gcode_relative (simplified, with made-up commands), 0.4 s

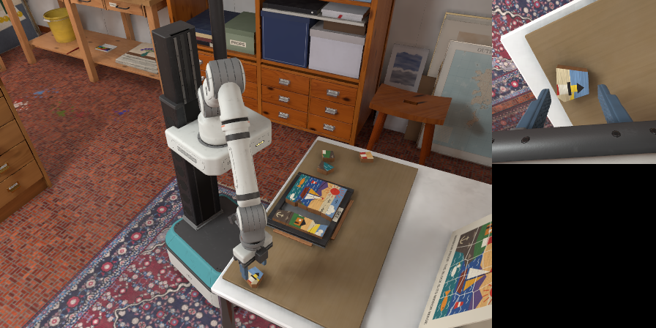R 557 -290 69, 0 0 -100, 1 100 0, 63. Base. Camera 1089 -761 1078, -58 50 -65, 68 73 -4

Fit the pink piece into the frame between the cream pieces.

G91 G1 X1.2 Y-1.4 Z-0.5
